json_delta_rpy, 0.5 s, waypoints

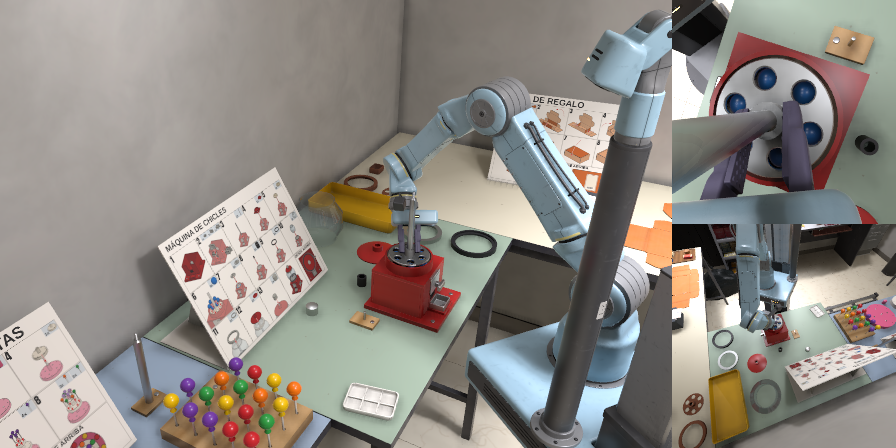R 439 230 149, -61 25 -76, 37 93 1, 24. Base. Camera -616 843 918, 80 -33 -50, -38 -92 0

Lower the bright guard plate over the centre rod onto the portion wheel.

{"arm": {"position": {"x": 0.0, "y": -0.1, "z": 0.0}, "rotation": {"roll": -0.7, "pitch": -0.2, "yaw": -0.1}, "grip": 0.47}}
